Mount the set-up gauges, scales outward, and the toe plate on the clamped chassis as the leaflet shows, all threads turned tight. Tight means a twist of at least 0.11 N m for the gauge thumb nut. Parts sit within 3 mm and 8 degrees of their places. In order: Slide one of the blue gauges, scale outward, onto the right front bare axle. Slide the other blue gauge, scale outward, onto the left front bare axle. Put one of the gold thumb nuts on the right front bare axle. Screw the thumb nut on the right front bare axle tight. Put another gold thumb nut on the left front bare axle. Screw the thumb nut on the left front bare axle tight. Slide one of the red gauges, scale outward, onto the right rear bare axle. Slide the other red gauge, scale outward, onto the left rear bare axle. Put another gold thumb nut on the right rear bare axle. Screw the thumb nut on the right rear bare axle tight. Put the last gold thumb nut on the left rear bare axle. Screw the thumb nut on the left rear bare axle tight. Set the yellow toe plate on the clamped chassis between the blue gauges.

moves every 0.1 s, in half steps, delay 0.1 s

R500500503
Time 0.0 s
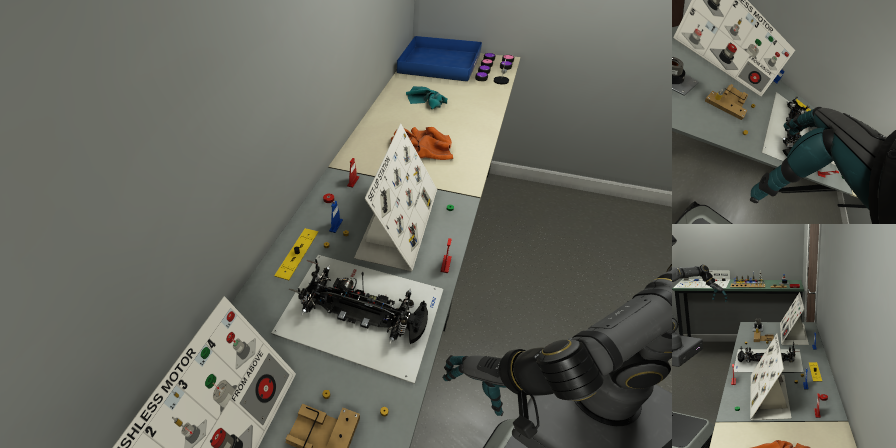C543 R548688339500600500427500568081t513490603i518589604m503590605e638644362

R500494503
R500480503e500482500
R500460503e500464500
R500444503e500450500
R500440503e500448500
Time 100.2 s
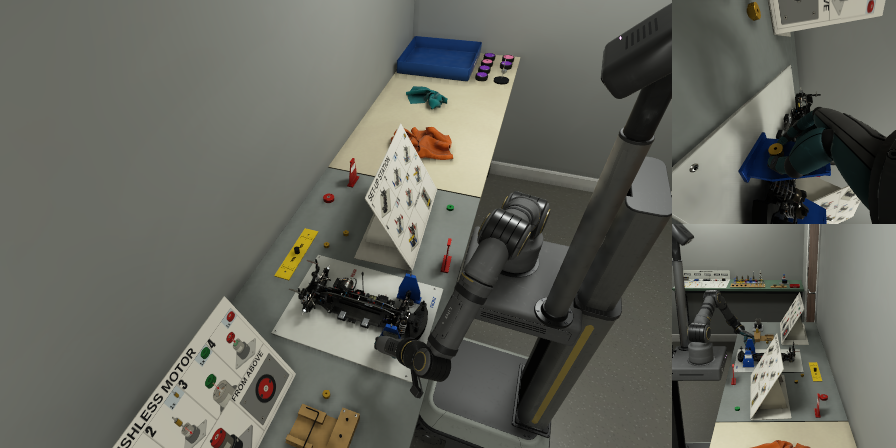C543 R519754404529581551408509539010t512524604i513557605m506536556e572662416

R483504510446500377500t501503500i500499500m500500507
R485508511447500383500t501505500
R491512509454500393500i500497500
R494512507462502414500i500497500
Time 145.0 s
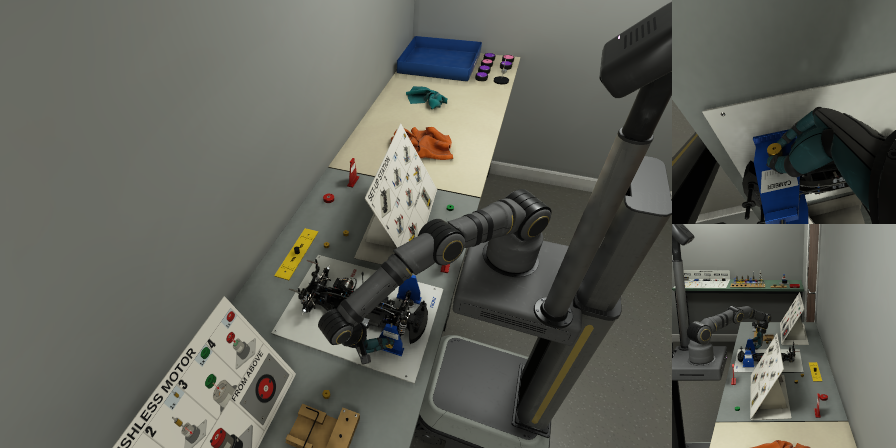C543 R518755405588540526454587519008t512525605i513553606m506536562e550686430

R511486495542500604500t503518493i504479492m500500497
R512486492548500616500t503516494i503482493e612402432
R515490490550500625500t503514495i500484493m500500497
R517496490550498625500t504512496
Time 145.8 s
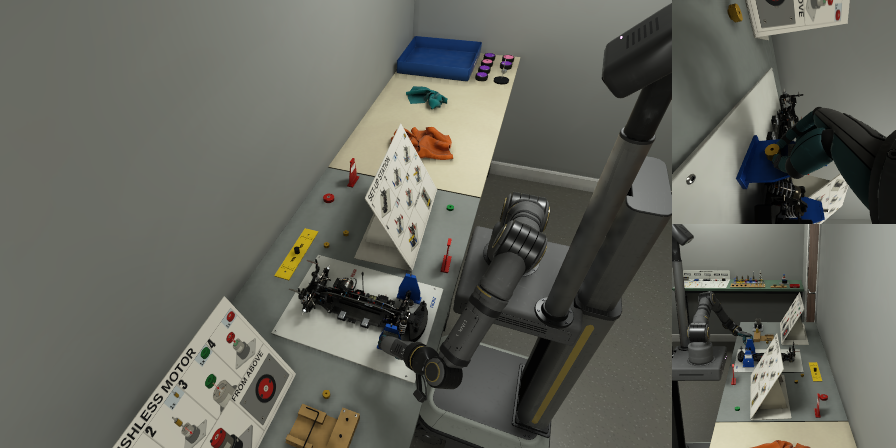C543 R519753404495576565415463536000t508530602i513550605m506537556e583667405

R504514503517498545500m500500501
Rt503501500m500500502
hold
Rt499507499i501492498
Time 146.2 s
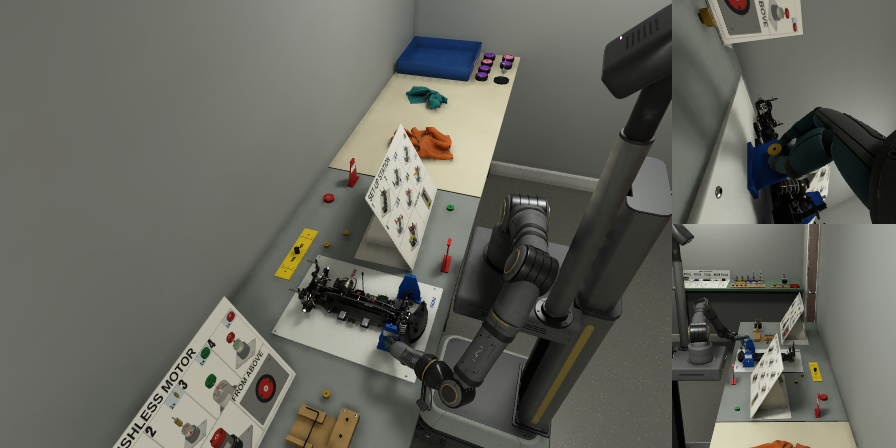C543 R520754404476565572427439531006t512526603i513552605m506537557e589678399

Rt500507498i501490497
R497502504500500496500t501506499i501492498
R495500504493500481500t501502499i501497499
R494498505484500461500t500499500i500501500
R489496505474502435500t500498500i500501500
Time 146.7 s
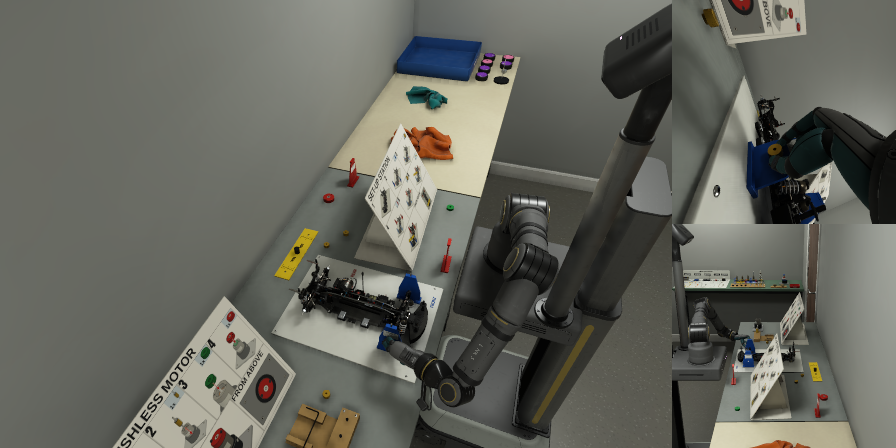C543 R520754404482570569421448533007t511525603i513553605m506537558e588674400

R486494507465502412500t500498500i500502500
R482492509457500394500t500497500i500502500
R482494509450500384500t500496500i500504500
R482500509446500377500t501497500i500504500
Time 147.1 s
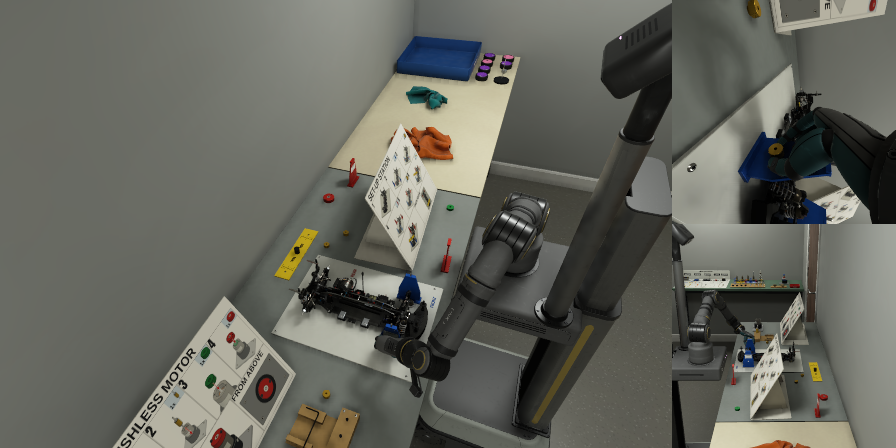C543 R519754404522581554408499539011t511523603i513555605m506537558e578664410

R483504510445500375500t502502501i500496500m499500505
R487508510449500383500
R491510509452500394500t501504501i500494500
R496512506462502416500t501504500m500500501
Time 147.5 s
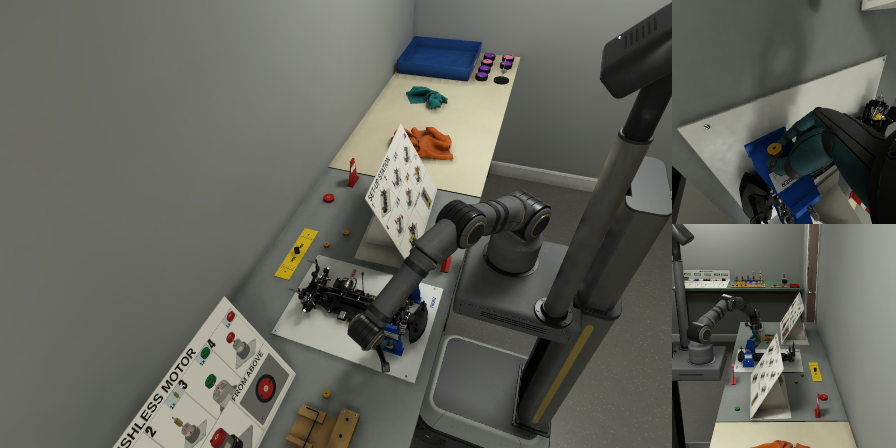C543 R518754405580552530441576525009t512524604i513554606m505537562e554675428

R500510504474502441500t501504499i501493498
R502502504491500480500t501511496i502486495m500500498
R504496503508500516500t501517494i503481493m500500497
R506490499523500553500t502520493i504481492
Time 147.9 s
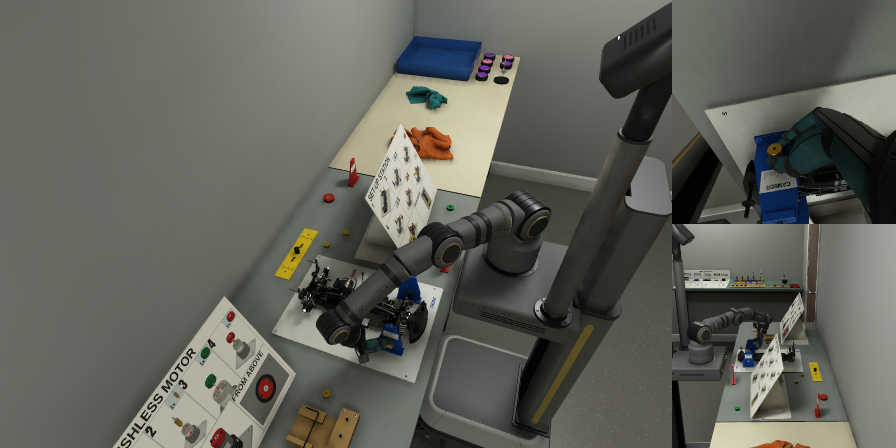C543 R518755405590536525460590517006t513526604i513551605m505537561e549689430

R507486497534500581500t502520493i504480491m500500497
R511486495542500604500i501479490
R514488491548500616500t504519493m500500497
R518492491550498625500i503480491
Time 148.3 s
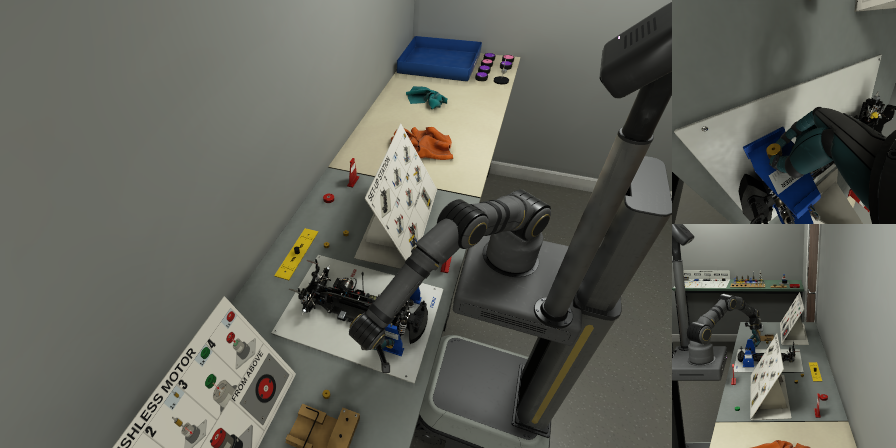C543 R518754405564568536423554533004t510527603i514551605m505537558e559668425

R520498491550498625500e618496404
R519506493547498619500t507516494i503484493m500500498
R518512496543498610500t505510497i502487495m500500498
R513516498536496591500t506506499i502490497m500501498
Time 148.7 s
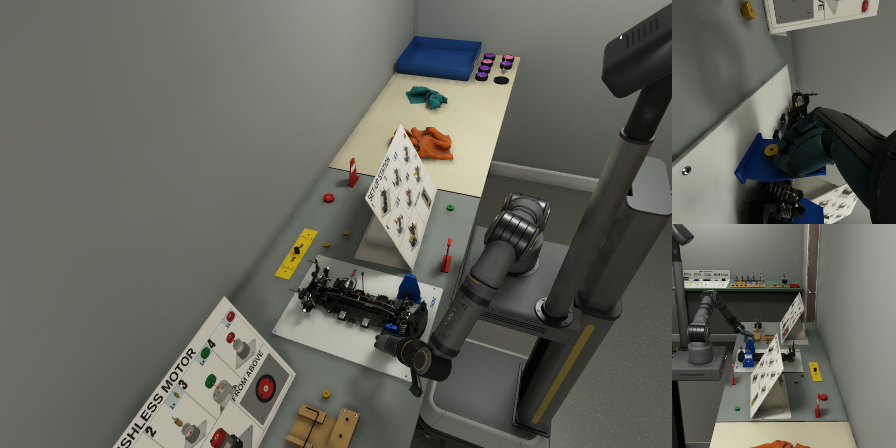C543 R519753404507580560411478539000t508532602i513548604m505537555e579664409

R508518503529496570500
R503516505518498542500t506499501i501494498m500500501
Rt507497502i501496499m500499502
Ri500495498m500499503
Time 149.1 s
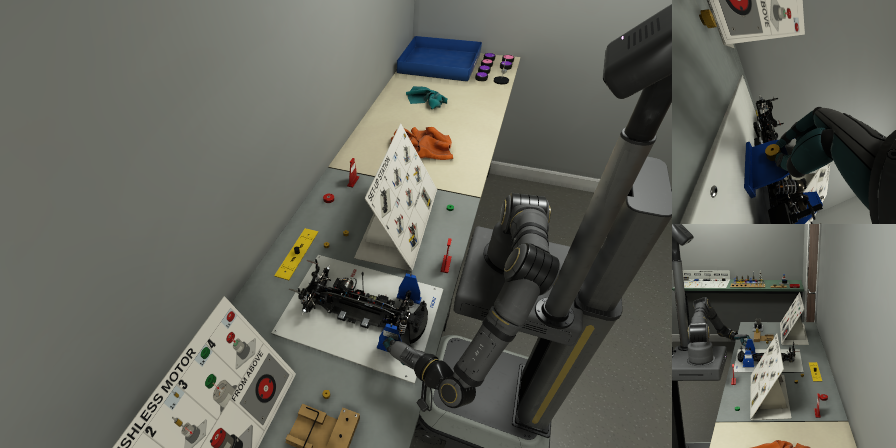C543 R520753403477565572426440531000t506533601i513551605m505537555e589677399

Rm500500502
hold
Rt507496502m500500501
Rt507493502i501498499m500500502
Rt507488503i500505500
Rt506486503i500509500m500500502
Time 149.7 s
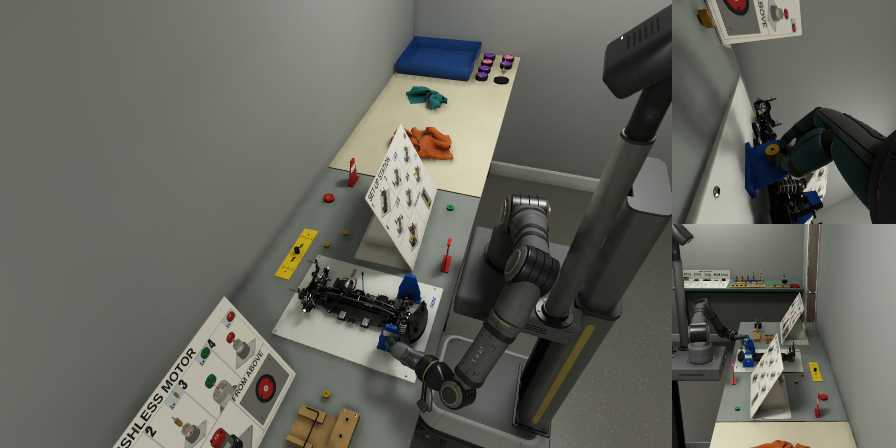C543 R520754404476565572427439531003t508529602i513552605m505537558e589679398

Rt504490502i500508501m500500502
Rm500500502
Rt500498500m500500502
Rm500500502
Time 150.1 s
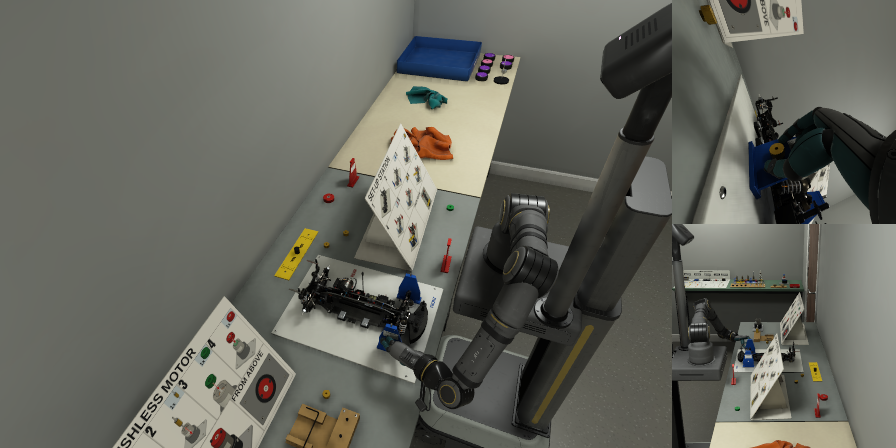C543 R520755404476565572427439531019t513517605i513561606m505536561e589679398

hold
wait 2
R496496502492500484500t500501500i500498499
R495494503486500465500
R491490504473500438500
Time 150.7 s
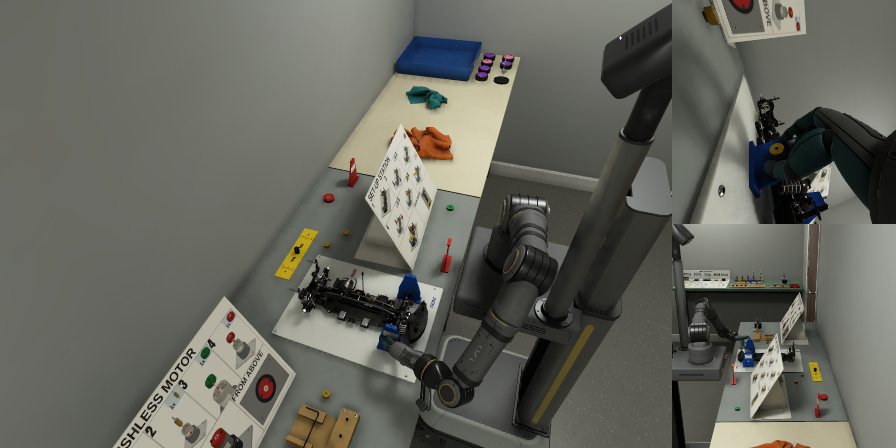C543 R520754404479567571424443532018t513518604i513560605m505536562e589678399

R487492506466500419500
R485494505461500408500
R486496507460500406500t500502500
R487498506464500420500t500504500i500494500
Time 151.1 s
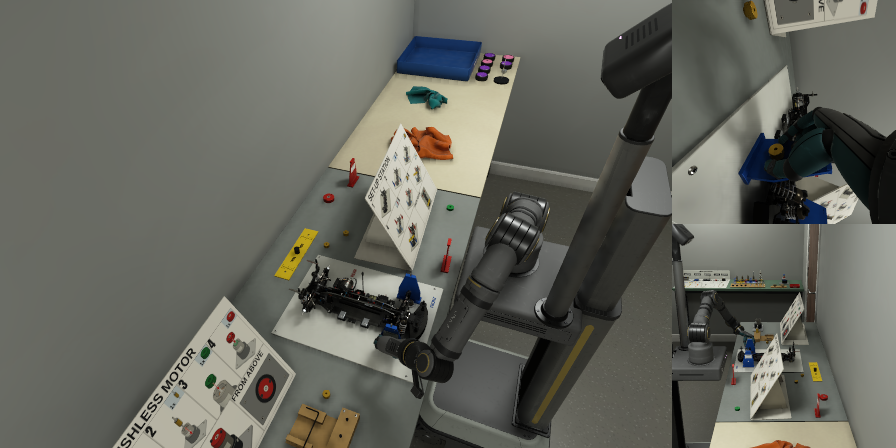C543 R519754404523581553408500539017t513519604i513559605m505536562e576662412

R492500506471500439500t500504500i500497500
R495502504483500464500t500504500i500497500
Rt500504500i500497500
Rt500504500
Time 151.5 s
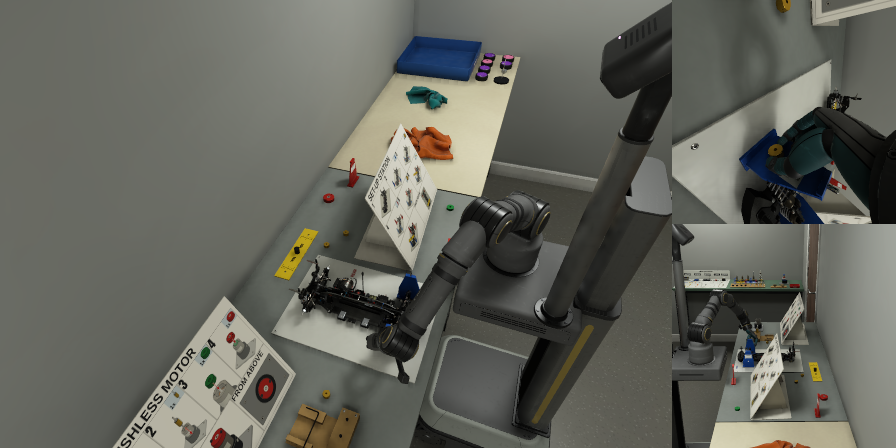C543 R518754404545578543412530537011t513523604i513556605m505536562e569661419

Rt500499500i500497500
Ri500496500
Rt500505499i500497499
Rt501514496i502489496m500500498
Rt502522492i503482492m500500497
Rt502522492i503481492
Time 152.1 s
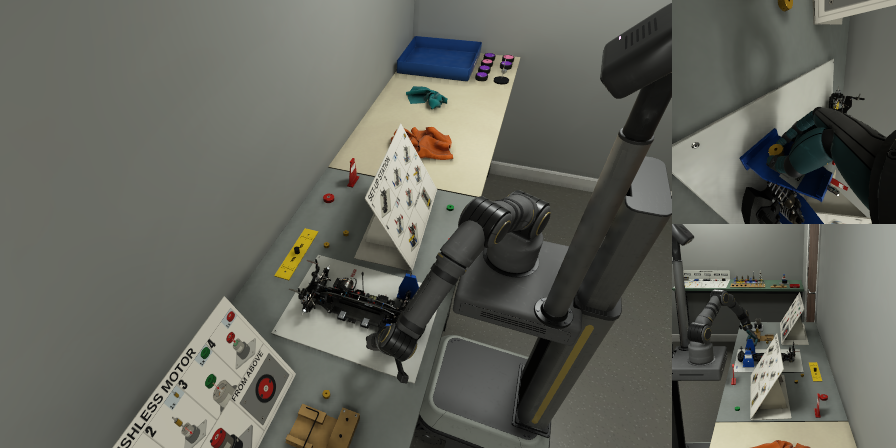C543 R519754404546578543412531537007t513525604i514552605m505537561e568662419

R501498502501500502500m500500497
R501498502505500511500
R502498499509500524500i502481492m500500497
R504498498518498542500t502515495i501487495
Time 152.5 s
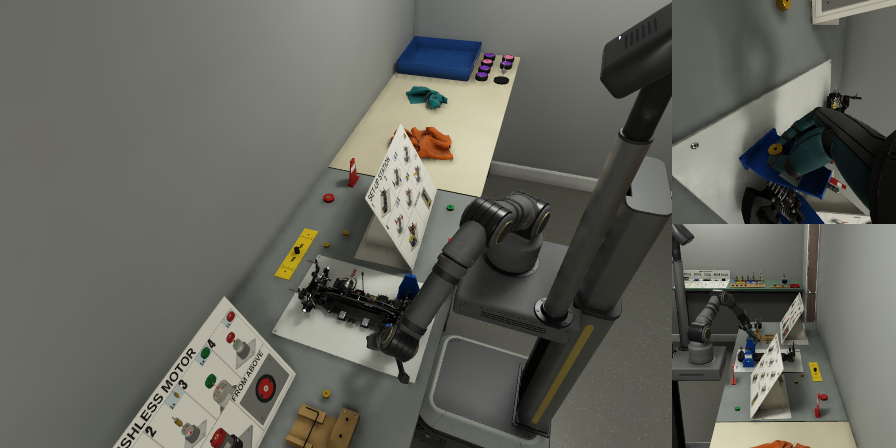C543 R519754404543579544411527538006t513526604i515551605m505537558e569661419

R507496497526500559500t501511497i500491497m500500497
R510496498530500572500t502512496i501490496
R510500498532500578500t503513496i502489496m500500498
R511504499532498578500t503514496i502487496m500501498
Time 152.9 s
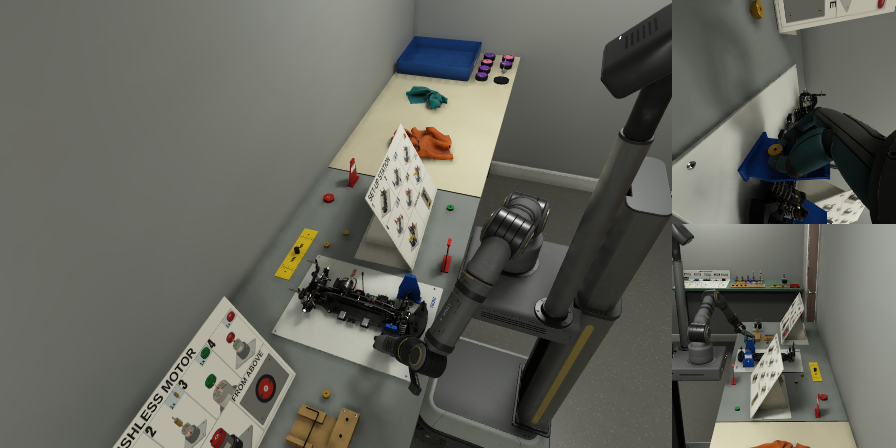C543 R519754404514581557409488539005t512527604i513552604m505537554e577663411

R509506500531498574500t504515495i502485494
R507508501526498561500t505517494i502483493
R504508505519500544500t506518493i503481492
R501508506512500525500
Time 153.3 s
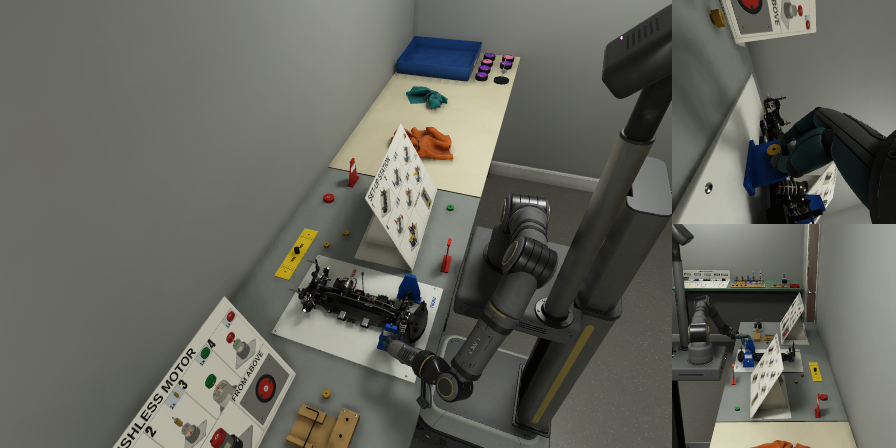C543 R520754403479567571424443531003t510529603i513551604m505538553e589676399

Rt507512496i503486494
Rt507506499i502491497m500500501
Rt507501501i501496499m500500502
Ri500496499m500499503
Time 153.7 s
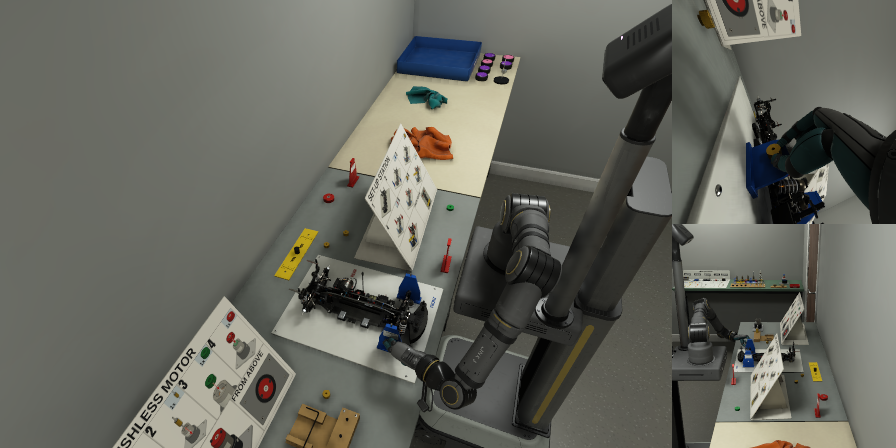C543 R520754403475564572427438530003t510529603i513552604m505538553e590679398

Rt504502500i500497499m500500502
Rt500503499i500499500m500500499
Rt498502499i501500500
Rt498501499i500501500
Rt499500499i500501500
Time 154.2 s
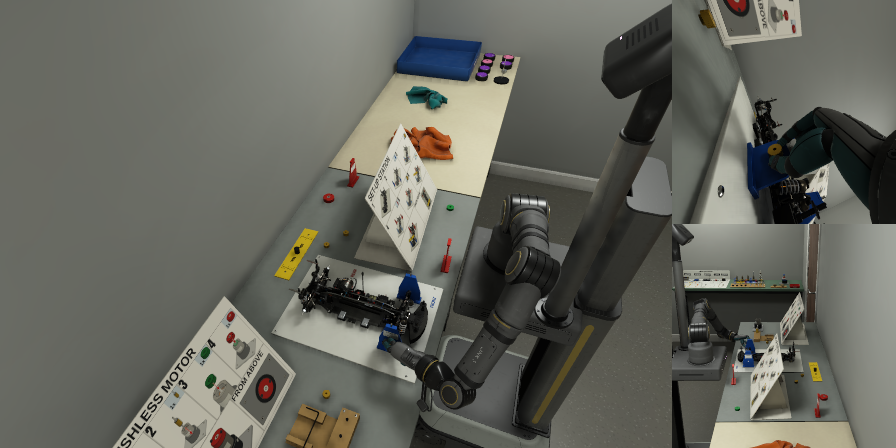C543 R520754404475564572427438530007t510526604i513554605m506537554e590679398

R498502505t500499500i500502500
Rt500497500i500503500
hold
Ri500501500
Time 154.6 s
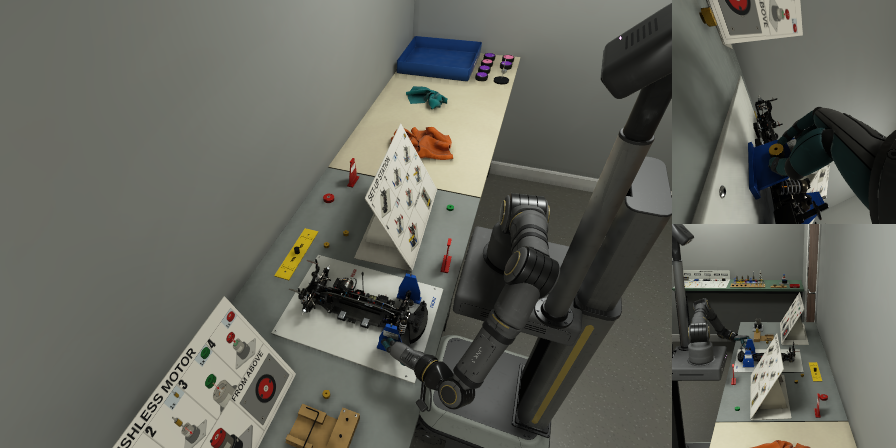C543 R520754404476564572427439530011t510523603i513557605m505537554e590679398

hold
Rt500499500i500499500
R496496497
R493490490
R490482478t501498500i500501500m500500502
R485476469i500502500m500500505
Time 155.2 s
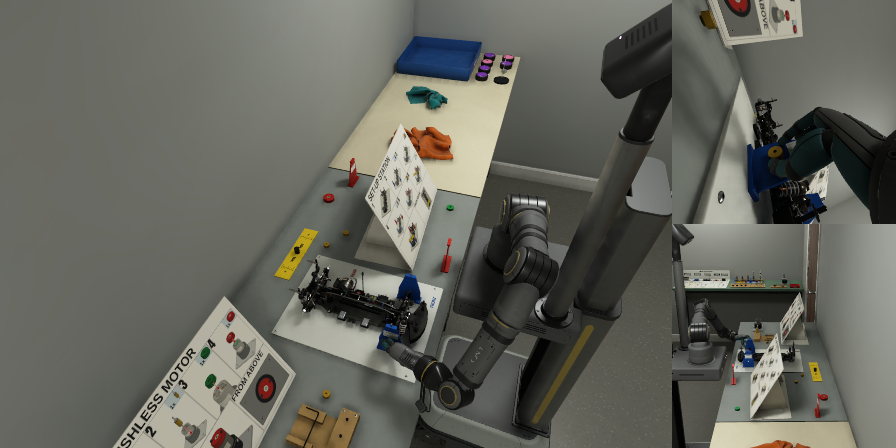C543 R519754403476564573427439530012t510522603i513556605m505537554e589679398

R486476471
R490480478t502498501i500502500m500500505
R493488490
Rm500499503
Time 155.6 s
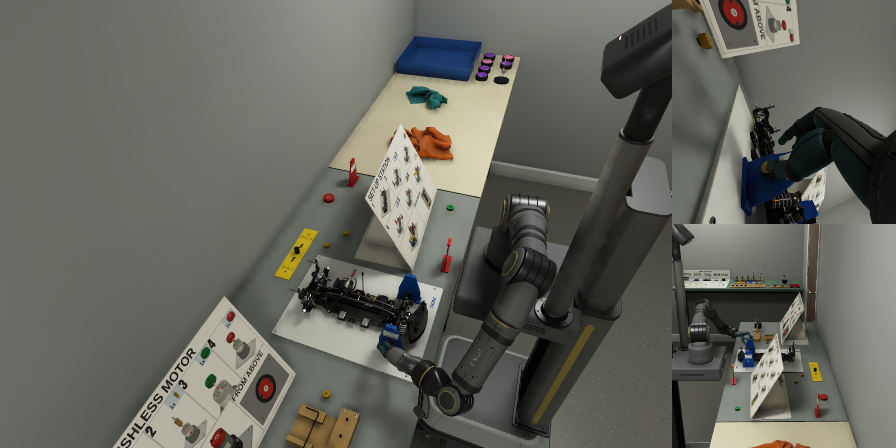C543 R517750398476565572427439530015t512520604i513559605m506537560e588680398

Rm500500502
hold
hold
R489484510t500497500i499503500
R475464518499498498500
